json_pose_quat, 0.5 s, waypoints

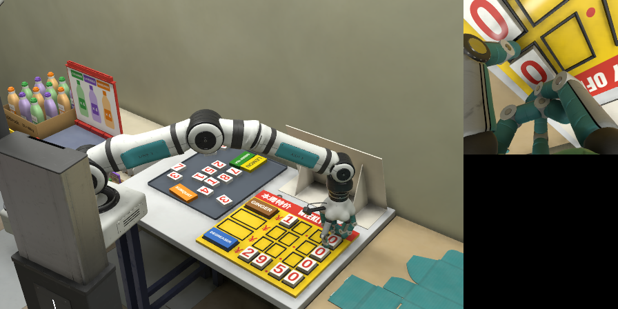R 445 -609 30, -2 0 -100, 99 -15 -2, 55, tips 0 -50 146, -14 4 118, 17 23 146, -16 22 146, 20 7 91. Base. Camera -871 -1069 1173, 72 45 -52, 51 -86 -4
{"arm": {"position": [0.445, -0.609, 0.030], "rotation": [0.005, -0.759, -0.651, 0.009], "gripper": 0.055, "thumb": [0.000, -0.050, 0.146], "index": [-0.014, 0.004, 0.118], "middle": [0.017, 0.023, 0.146], "ring": [-0.016, 0.022, 0.146], "little": [0.020, 0.007, 0.091]}, "base": [0.000, 0.000, 0.000]}

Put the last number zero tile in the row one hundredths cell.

{"arm": {"position": [0.445, -0.608, 0.030], "gripper": 0.048, "thumb": [0.000, -0.046, 0.148], "index": [-0.017, 0.006, 0.113], "middle": [0.014, 0.021, 0.146], "ring": [-0.016, 0.021, 0.146], "little": [0.020, 0.007, 0.093]}}
